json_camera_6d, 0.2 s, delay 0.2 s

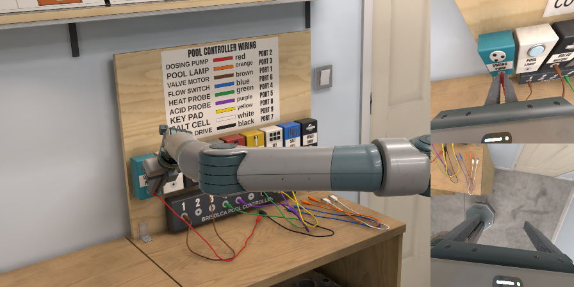R 776 -321 1708, 5 96 29, 85 -19 49, 128. L -182 136 1682, -33 54 78, 85 -20 49, 10. Base. Camera 783, -5 -96 -29
{"right": {"position": [0.776, -0.321, 1.708], "rotation": [-0.525, -0.217, 0.823, 0.850, -0.194, 0.491], "gripper": 0.128}, "left": {"position": [-0.182, 0.136, 1.682], "rotation": [-0.418, -0.820, 0.392, 0.847, -0.196, 0.494], "gripper": 0.010}, "base": [0.000, 0.000, 0.000]}

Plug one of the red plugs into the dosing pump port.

{"right": {"position": [0.776, -0.321, 1.709], "rotation": [-0.525, -0.216, 0.823, 0.850, -0.192, 0.491], "gripper": 0.128}, "left": {"position": [-0.188, 0.134, 1.692], "rotation": [-0.416, -0.823, 0.386, 0.846, -0.195, 0.496], "gripper": 0.000}, "base": [0.000, 0.000, 0.000]}
